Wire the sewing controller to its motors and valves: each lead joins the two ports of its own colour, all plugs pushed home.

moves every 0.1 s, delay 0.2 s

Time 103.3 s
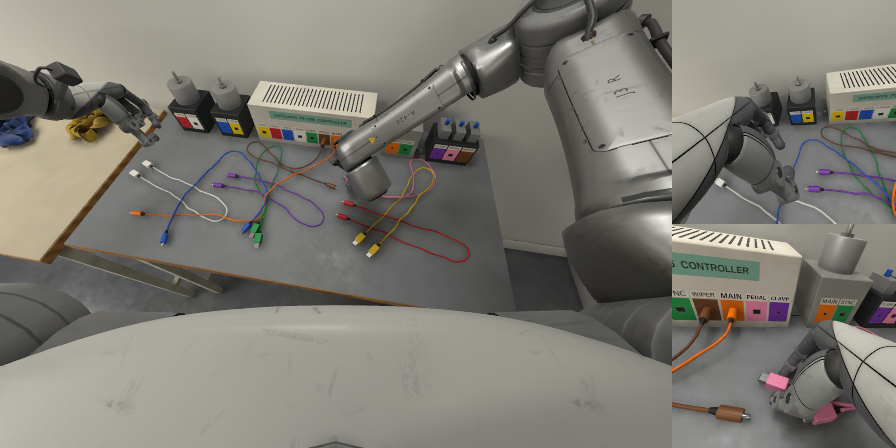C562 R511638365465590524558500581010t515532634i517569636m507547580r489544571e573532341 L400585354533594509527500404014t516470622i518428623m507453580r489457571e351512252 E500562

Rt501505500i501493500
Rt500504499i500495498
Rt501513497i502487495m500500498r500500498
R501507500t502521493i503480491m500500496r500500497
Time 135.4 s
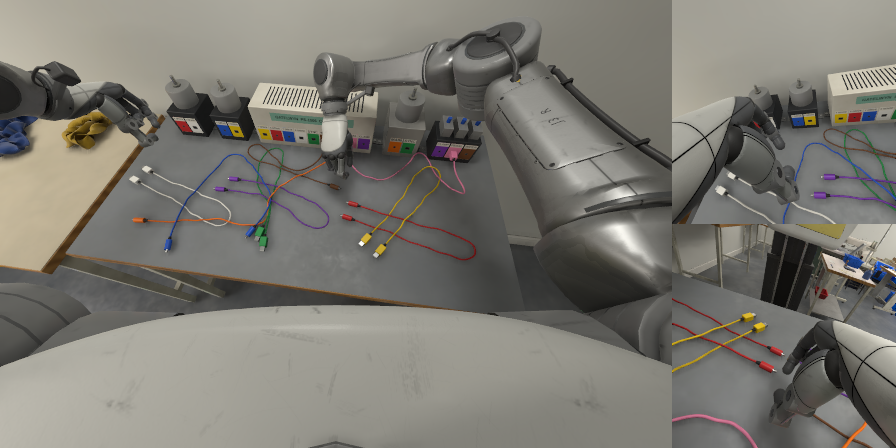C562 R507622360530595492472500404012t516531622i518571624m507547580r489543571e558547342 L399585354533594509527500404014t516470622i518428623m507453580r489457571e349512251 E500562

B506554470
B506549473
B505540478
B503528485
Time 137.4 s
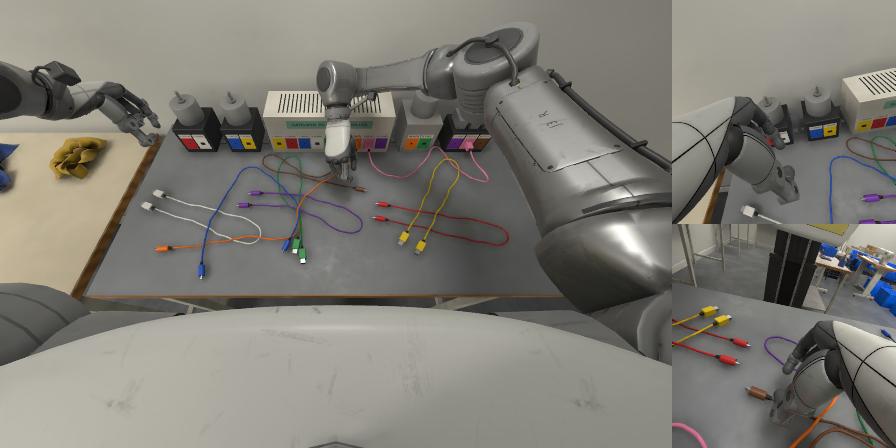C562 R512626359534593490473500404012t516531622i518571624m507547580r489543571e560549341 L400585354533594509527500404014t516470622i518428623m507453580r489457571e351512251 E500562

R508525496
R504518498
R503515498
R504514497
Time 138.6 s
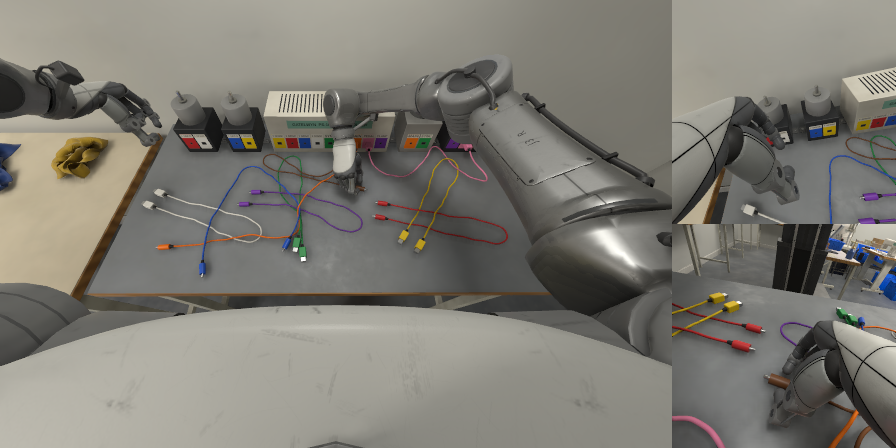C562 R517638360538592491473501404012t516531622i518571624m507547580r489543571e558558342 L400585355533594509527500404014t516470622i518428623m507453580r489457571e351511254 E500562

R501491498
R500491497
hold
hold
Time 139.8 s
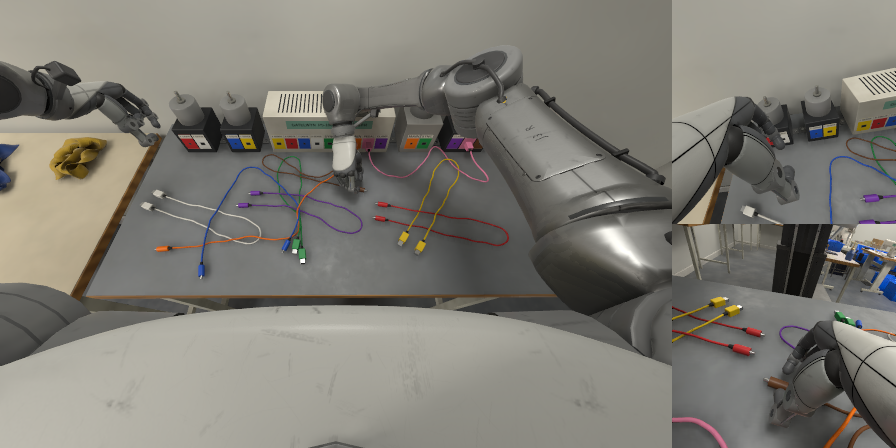C562 R516636358538592491473501404012t516531622i518571624m507547580r489543571e560555341 L400585354533594509527500404014t516470622i518428623m507453580r489457571e351512251 E500562

R502505498501500505500
R503506497502500507500
R503507496502500507500
R503507497501500507500
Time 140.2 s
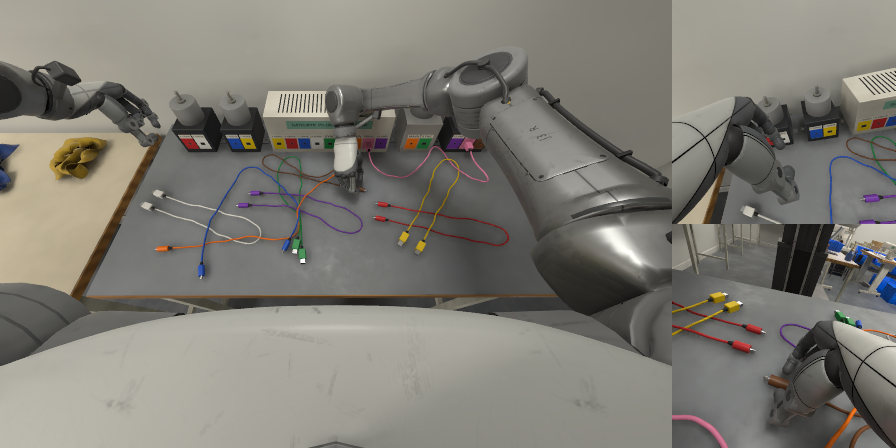C562 R516637358534594491473501404012t516531622i518571624m507547580r489543571e562555340 L400585354533594509527500404014t516470622i518428623m507453580r489457571e351512251 E500562

R503506497501500507500
R503506497502500507500
R503506497502500506500
R502504498501500504500
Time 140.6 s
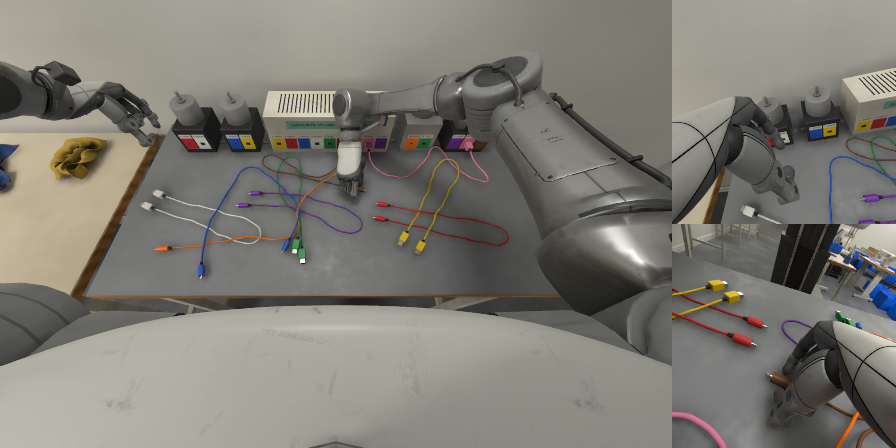C562 R517640357525597494473500404012t516531622i518571624m507547580r489543571e567557340 L400585354533594509527500404014t516470622i518428623m507453580r489457571e351512251 E500562

Ri500501501
Ri500502501
hold
Rt500501501i500500501 L501499499
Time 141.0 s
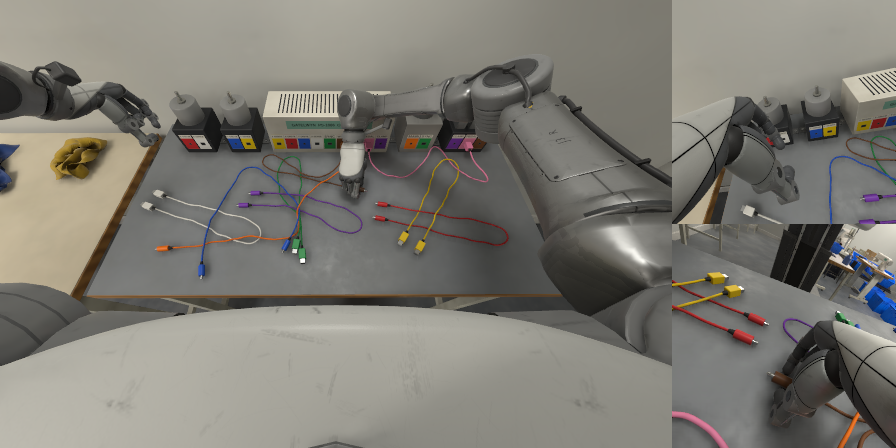C562 R517641357520598495473500404012t516530622i518570623m507547580r489543571e571557340 L400585354533594509527500404014t516470622i518428623m507453580r489457571e351512251 E500562

Rt501504501i500497501
hold
Ri500496501
R502504499t501504500i500496500
Rt500504501i500496501
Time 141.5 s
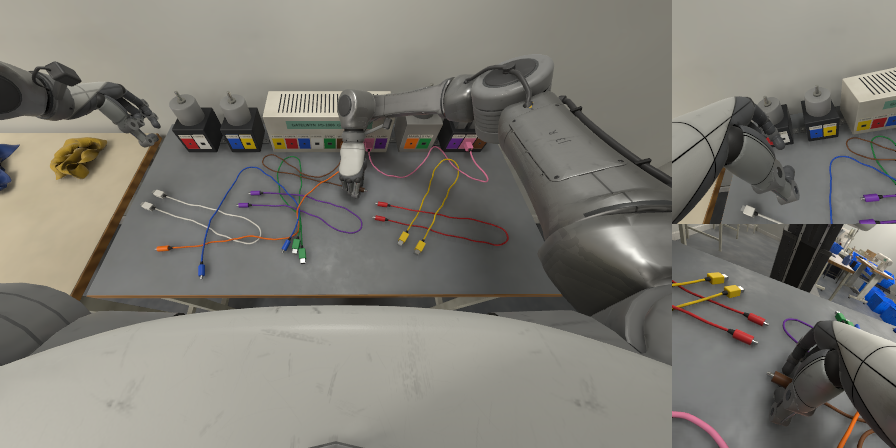C562 R517641357520598495473500404009t517533622i518569623m507547580r489543571e571557340 L400585354533594509527500404014t516470622i518428623m507453580r489457571e351512251 E500562

Ri500496501
Rt500504501i500496501
Rt500502499i500498499
Rt500508497i501493497m500500498r500500498
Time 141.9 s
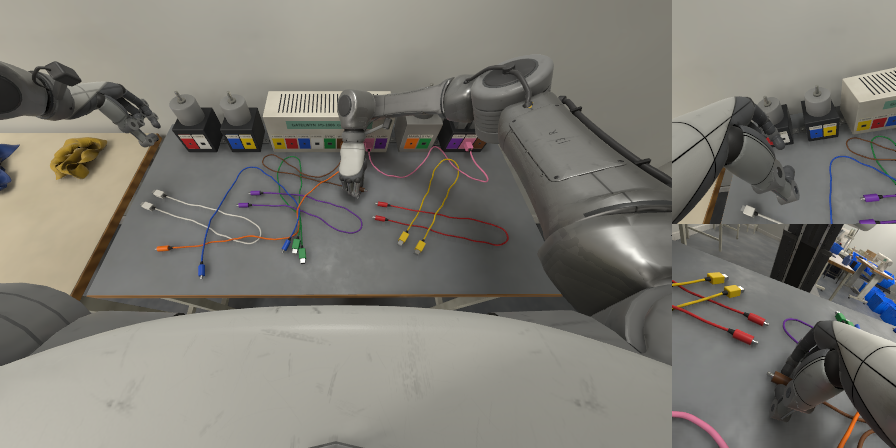C562 R517641357520598495473500404004t517536622i518565623m507547580r489543571e571557340 L400585354533594509527500404014t516470622i518428623m507453580r489457571e351512251 E500562

Rt501513495i502488494m500500496r500500497
Rt501514495i502487494r500500497
Rt501514496m500500497r500500497
Rt501513496m500500497r500500497
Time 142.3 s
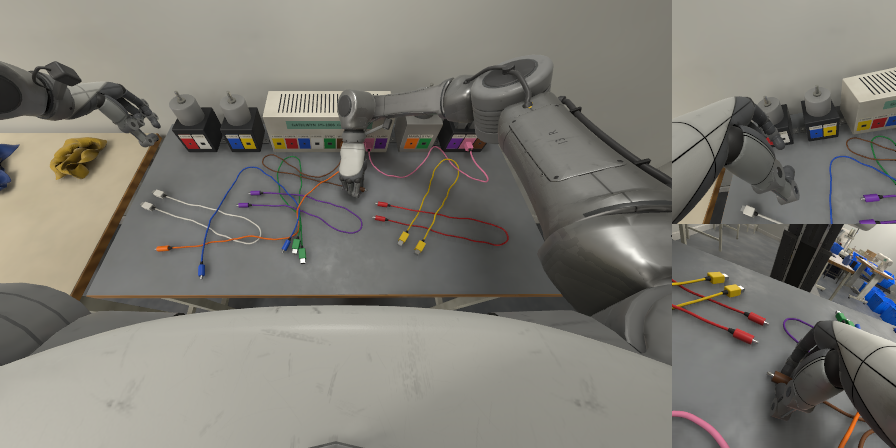C562 R517641357520598495473500404001t518538621i519563622m507547577r489544569e571557340 L400585354533594509527500404014t516470622i518428623m507453580r489457571e351512251 E500562

Rt501513496m500500497r500500497
Rt501513496m500500497r500500497
Rt501513496m500500497r500501497
Rt501513496m500500497r500501497
R501501498t501513496m500500497r500501497
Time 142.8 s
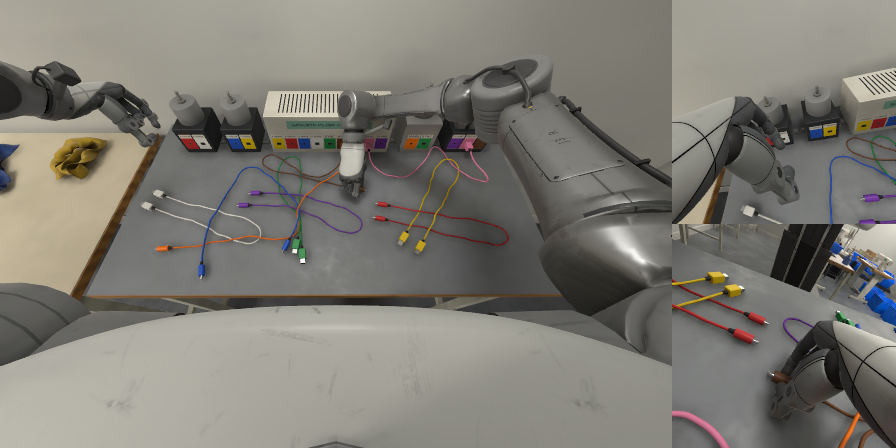C562 R517641357520598495473500404001t518538621i519563622m507547573r489544565e571557340 L400585354533594509527500404014t516470622i518428623m507453580r489457571e351512251 E500562

R501496498t501513496m500501497r500501498
R502489499t501513496
R501478499t501511497i502490496r500502499
R501470499t500506498i501494498m500501499
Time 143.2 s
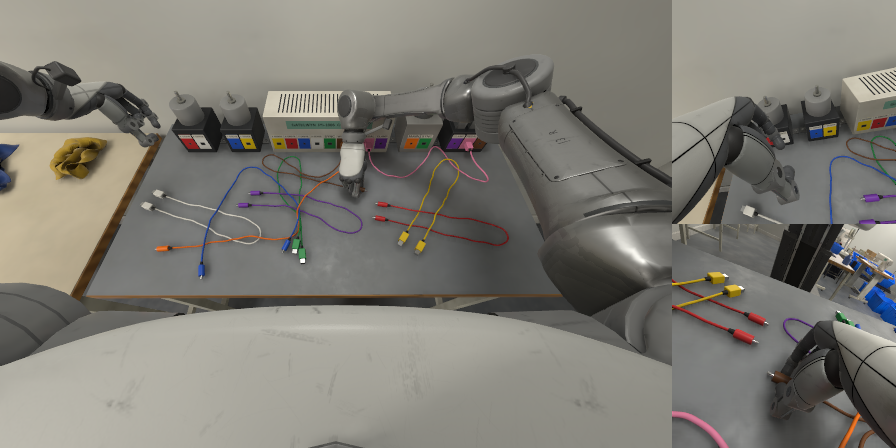C562 R517641357520598495473500404001t518538621i519564622m507547569r489545561e571557340 L400585354533594509527500404014t516470622i518428623m507453580r489457571e351512251 E500562

R501468498t500504499i501496499
R501470499t500505498i501495498
R501481499t500505499
Rt500505498
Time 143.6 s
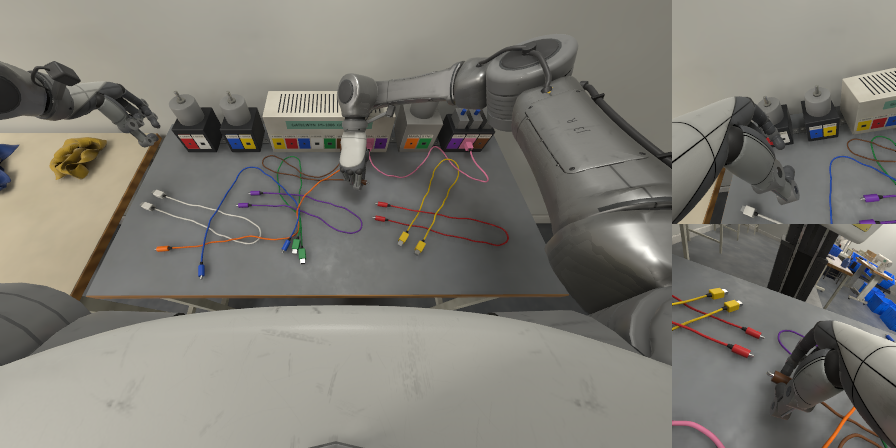C562 R517630357520598495473501404002t518538622i519564623m507549568r489547560e574550340 L400585354533594509527500404014t516470622i518428623m507453580r489457571e351512251 E500562

hold
hold
hold
hold
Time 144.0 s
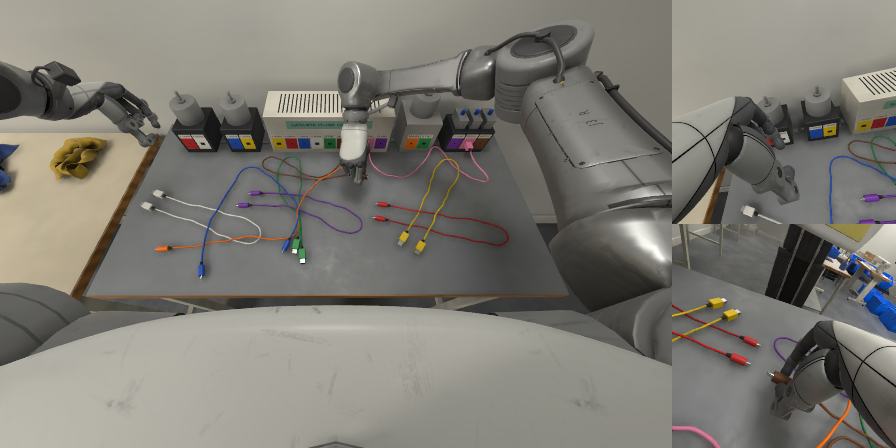C562 R517626357520598495473500404003t518538622i519564623m507549567r489547560e575547340 L400585354533594509527500404014t516470622i518428623m507453580r489457571e351512251 E500562

hold
R501500499
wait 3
R515492502501493499500
R530486505502485498500
R543484507504480498500t500506498i501494497
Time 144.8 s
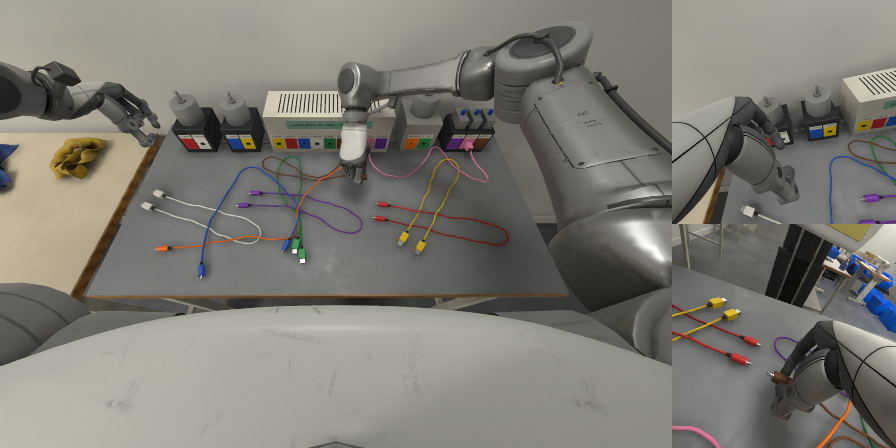C562 R517626357520598495473500404003t518538622i519564623m507549567r489547560e575547340 L400585354533594509527500404014t516470622i518428623m507453580r489457571e351512251 E500562

R551487507504478497500t500508498i501493497
R557490508505476497500t500509497i501491496
R559492508505475497500t501511496i502490495
R559494508505475497500t501512496i502488495
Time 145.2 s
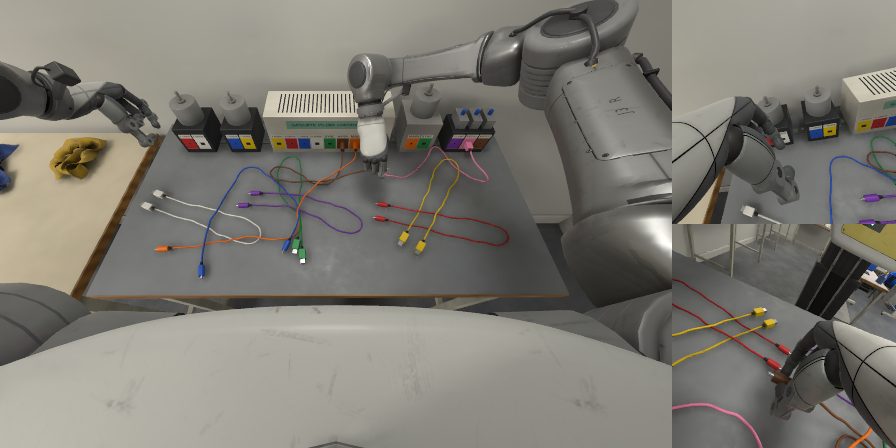C562 R533621360523597505498505400002t518538622i519564623m507549567r489547560e581539339 L400585354533594509527500404014t516470622i518428623m507453580r489457571e351512251 E500562

R559495508505475497500t501513495i502487493e528478487
R559497508506474498500t501513495e531478484
R559497508506474499500t501514495i503486493e534480481
R558499508506474500500t501514495
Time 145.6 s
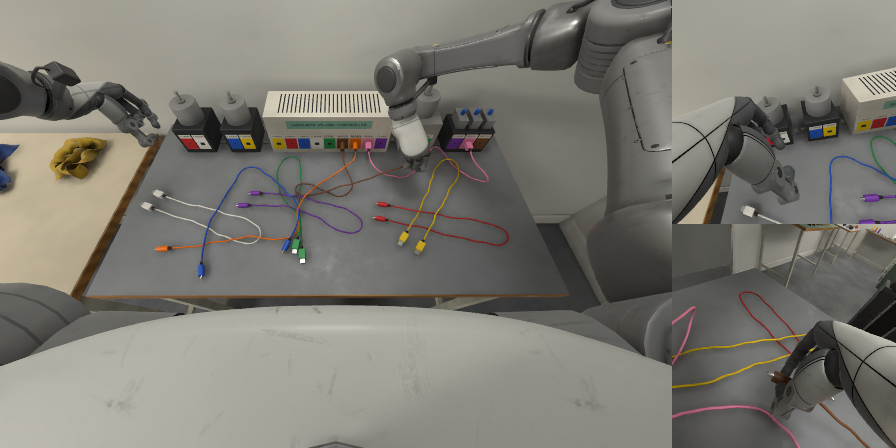C562 R557619365522596520533512407002t518538621i519564623m507549567r489547560e594530334 L400585354533594509527500404014t516470622i518428623m507453580r489457571e351512251 E500562

R558500508506473500500t501514495
R557501509507472501500t501514495
R557502510507472501500t501514495
R556503510506471502500t501514495
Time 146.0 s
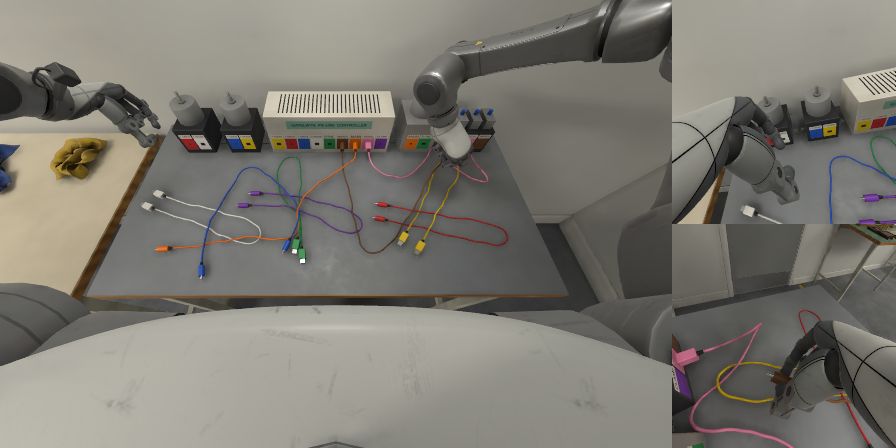C562 R579619370511593535565520427001t518538621i520563623m507549567r489547560e609523325 L400585354533594509527500404014t516470622i518428623m507453580r489457571e350512251 E500562

R554504511506470503500t501514495
R552506513506470504500t501514495e534497461
R548508515506472504500
R541512518505477504500
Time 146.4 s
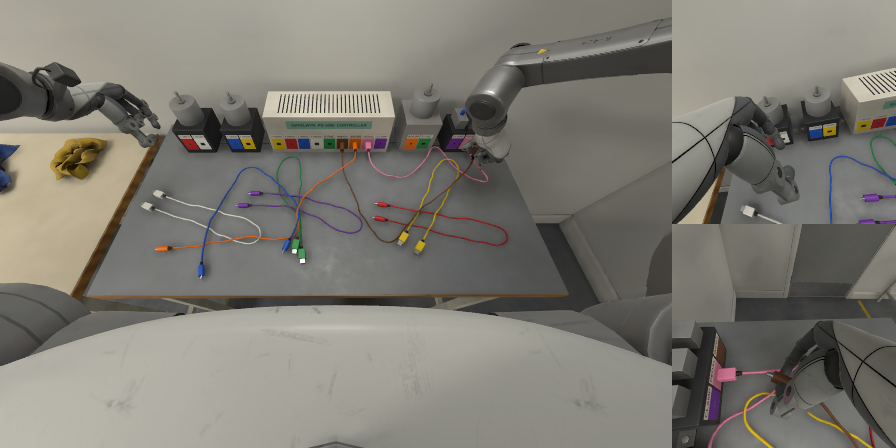C562 R601620375491590543588527461001t518538621i520563623m507549567r489547560e627521309 L400585354533594509527500404014t516470622i518428623m507453580r489457571e350512251 E500562

R533516520504483503500
R518521520502491501500
R504522518
R496519514
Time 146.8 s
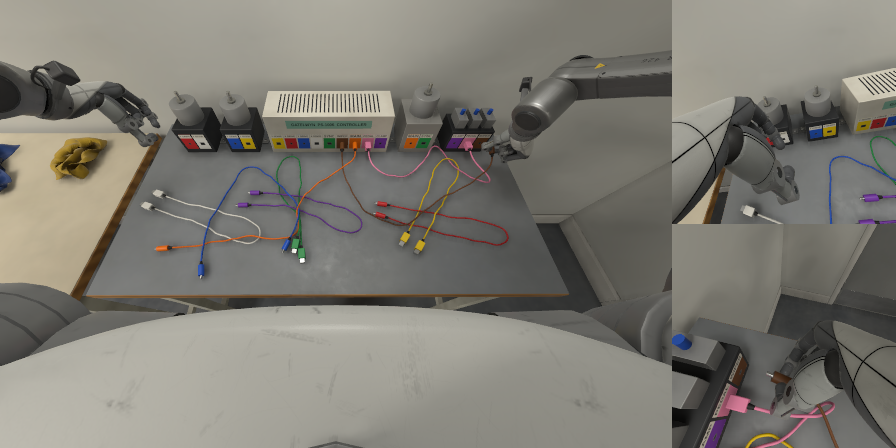C562 R617625383471586542594534494001t518538621i520563623m507549567r489547560e635523300 L400585354533594509527500404014t516470622i518428623m507453580r489457571e350512251 E500562

R495514509501500500500
R497507503t502512496i501489495
Rt501507498i500493497
R500499499t501505499i500495498
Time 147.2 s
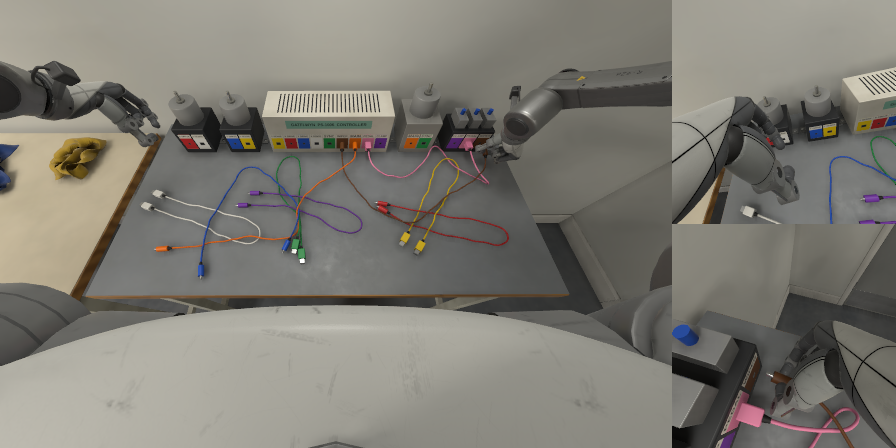C562 R617633389470586541594534497001t518538621i520563623m507549567r489547560e632529305 L400585354533594509527500404014t516470622i518428623m507453580r489457571e350512251 E500562

hold
Ri501494498
hold
R500499500
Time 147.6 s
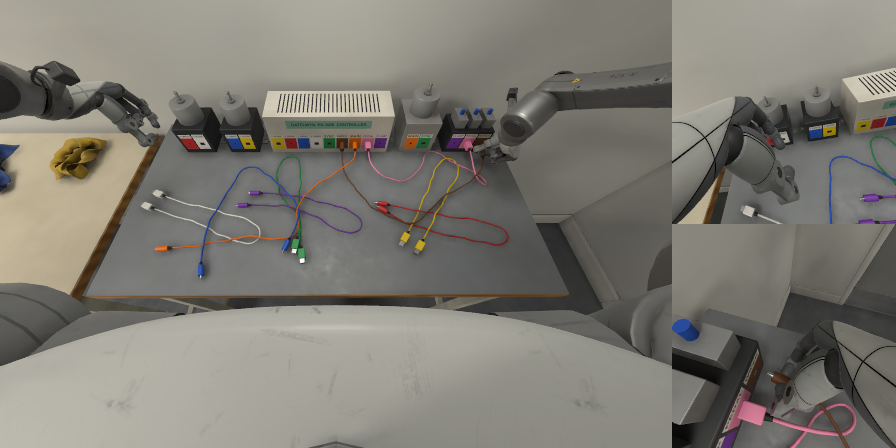C562 R617634390470586542594534497002t518538622i519564623m507549567r489547560e632529306 L400585354533594509527500404014t516470622i518428623m507453580r489457571e350512251 E500562

hold
hold
hold
hold
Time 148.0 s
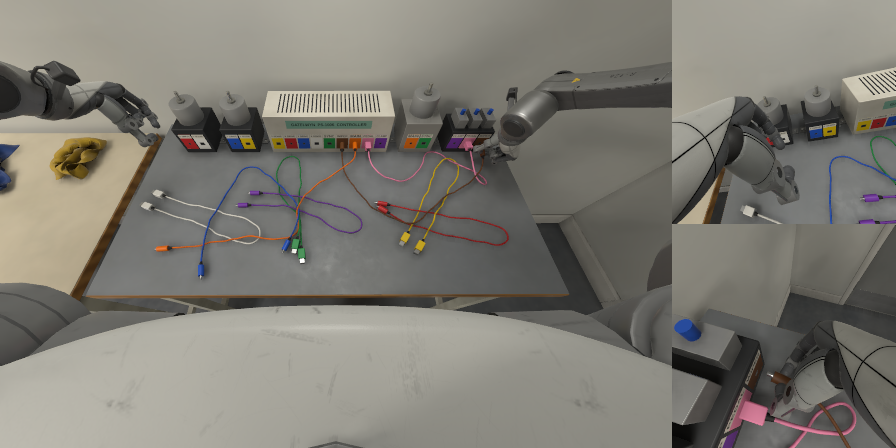C562 R617634390470586542594534497002t518538622i519564623m507549567r489547560e632530306 L400585354533594509527500404014t516470622i518428623m507453580r489457571e350512251 E500562

R499497501496498500500
R498495503492496500500
R498494504489495501500
R499495503490495501500
R500496503494497500500t502507498i501493497
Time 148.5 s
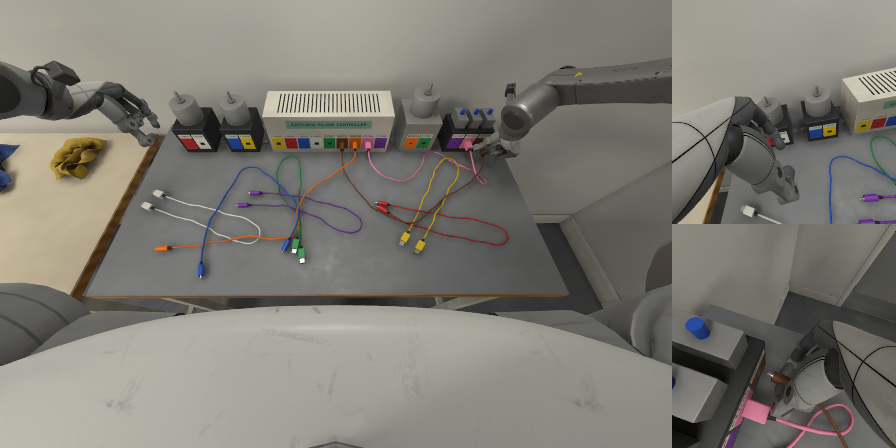C562 R616633391469589534594534498002t518538622i519564623m507549567r489547560e631530307 L400585354533594509527500404014t516470622i518428623m507453580r489457571e350512251 E500562

R500498503t502506498
R500498503
Ri501494497
R500499501
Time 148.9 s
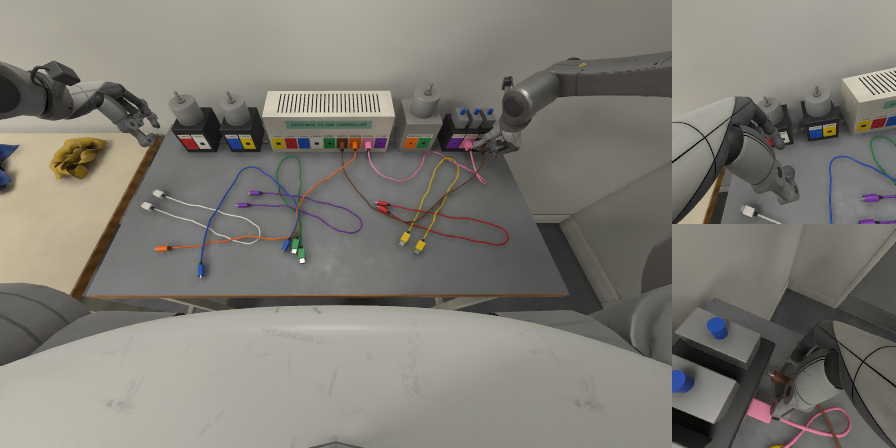C562 R616632392468591526594534498002t518538622i519564623m507549567r489547560e629530309 L400585354533594509527500404014t516470622i518428623m507453580r489457571e350512251 E500562

R500499501
R501501501
R501503500
R501503500t501508498i501492497
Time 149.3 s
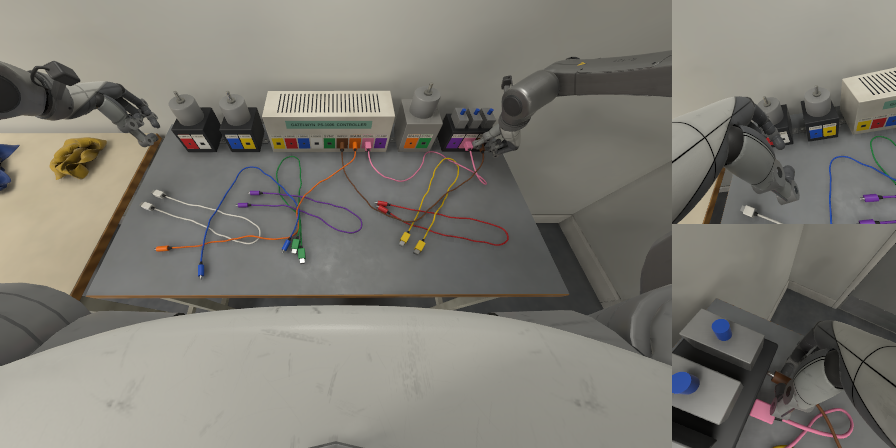C562 R616632393468591526594534498002t518538622i519564623m507549567r489547560e629531310 L400585354533594509527500404014t516470622i518428623m507453580r489457571e350512251 E500562

R500501500t501506498i501494497
R500498501
R500497502t501508498i501492497
Rt502509497i502491496
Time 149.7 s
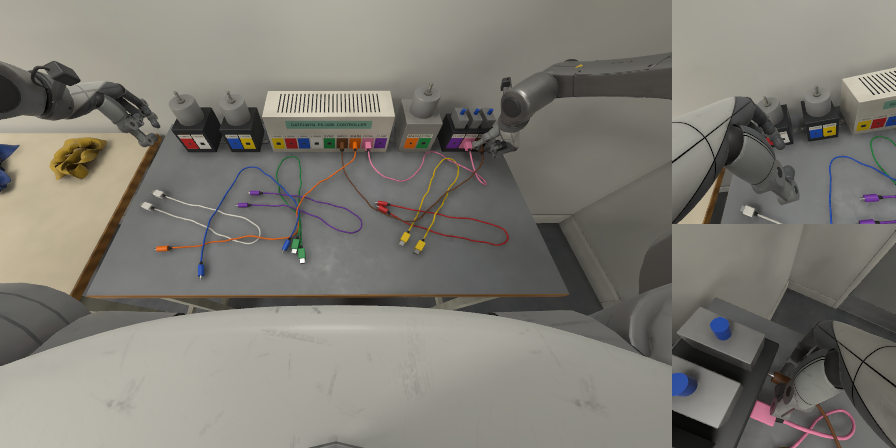C562 R616633393468591526594534498002t518538622i519564623m507549567r489547560e628532310 L400585354533594509527500404014t516470622i518428623m507453580r489457571e350512251 E500562

Rt502511496i502489495
Rt502512495i502488494
Rt502514495i502487494
Rt502518493i503483491m500500501
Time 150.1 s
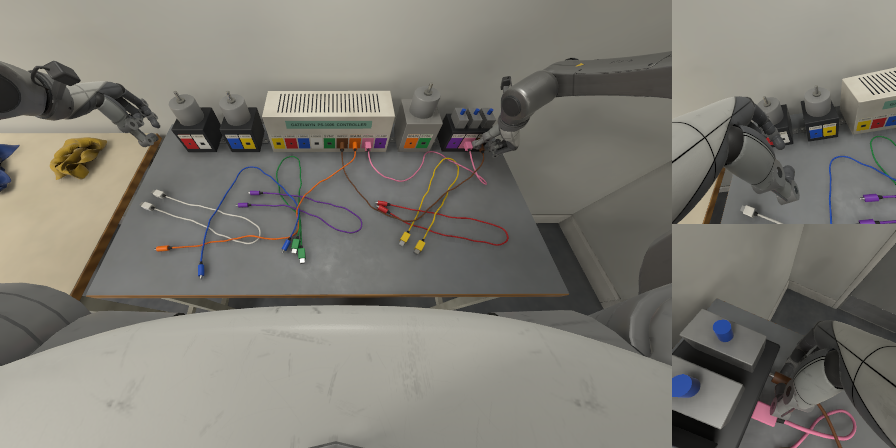C562 R616633393468591526594534498002t518538622i519564623m507549567r489547560e628532310 L400585354533594509527500404014t516470622i518428623m507453580r489457571e350512251 E500562

Rt504527487i506475484
Rt504530485i506472481
R500499503t504531485
R500499505t504530485m500500499
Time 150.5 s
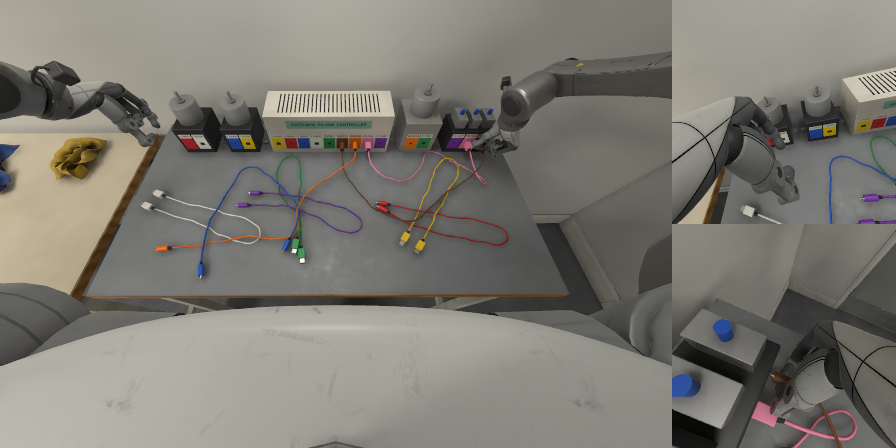C562 R616633393468591526594534498001t518539621i519563623m507549568r489547560e628532310 L400585354533594509527500404014t516470622i518428623m507453580r489457571e350512251 E500562

R500498507t504530485i506472481
R500498509t504530485
R500498510t504530485
R500499510t504530485
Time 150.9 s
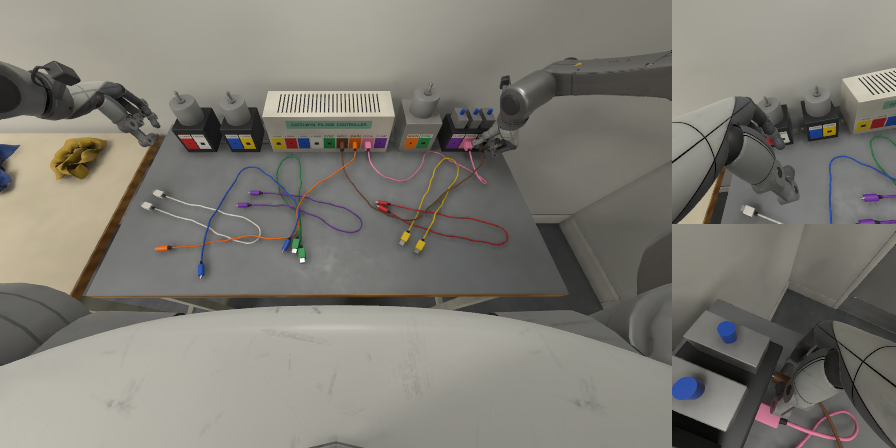C562 R616633395468591526594534498000t518539621i519563623m507549568r489547560e628532311 L400585354533594509527500404014t516470622i518428623m507453580r489457571e350512252 E500562

R500500508t503530484
R500501508t503530484
R500503508t503530485
R500504507t503530485
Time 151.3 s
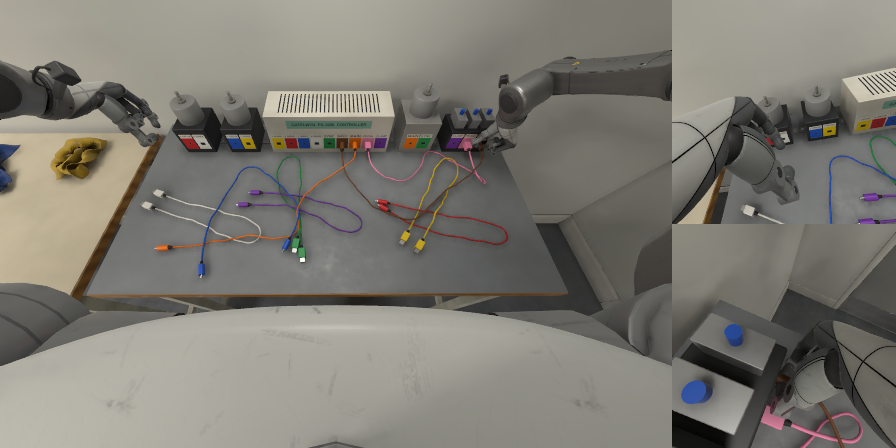C562 R616633397468591526594534498000t518539621i519563622m507549567r489547560e627533313 L400585354533594509527500404014t516470622i518428623m507453580r489457571e350512253 E500562

R501502504t503530486
R501499500t503530486
R500499499t503530485
R500498499t503530485
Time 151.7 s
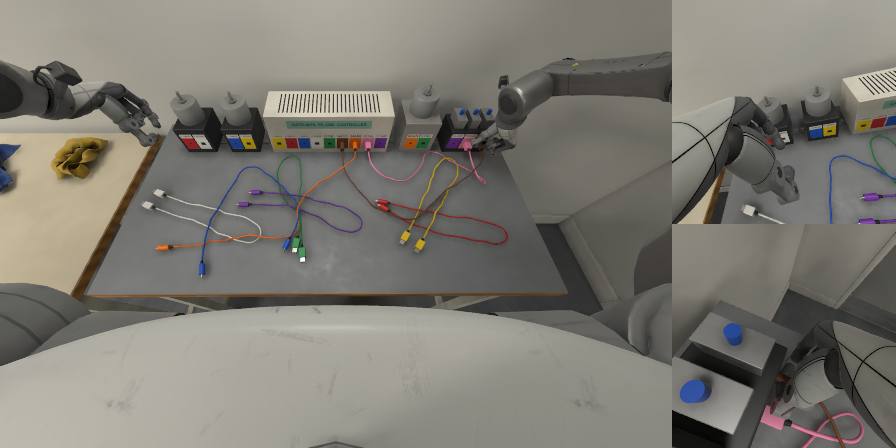C562 R616633397468591526594534498000t518539621i519563622m507549567r489547560e627534313 L400585355533594509527500404014t516470622i518428623m507453580r489457571e351512253 E500562

Rt503530485
Rt503530485
Rt503530485
Rt503530485
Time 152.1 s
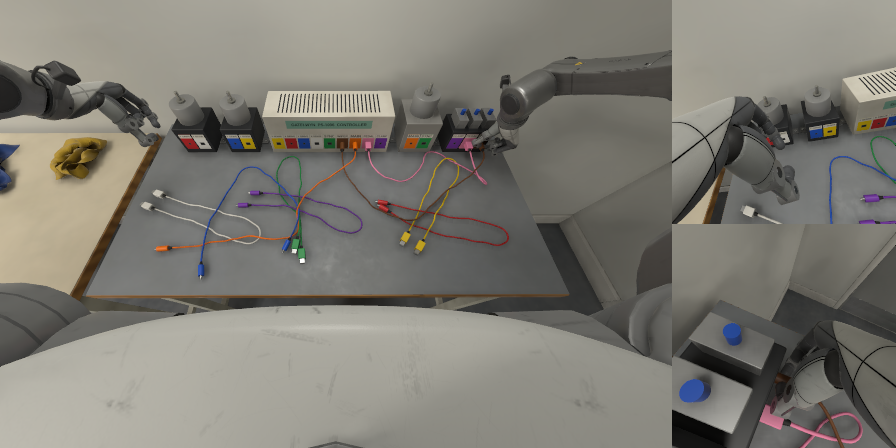C562 R616633395468591526594534498000t518539621i519563622m507549567r489547560e628532311 L400585354533594509527500404014t516470622i518428623m507453580r489457571e350512251 E500562

Rt503523490i505478487
Rt501508497i502492496
Rt500499500i500499500
Ri500501500
hold
Rt500500499i500500499
Rt500498499i500502499
Rt499494500i499505500m500499504r500499503
Rt499494501i499506501m500498507r500497506
Rm500499509r500497507
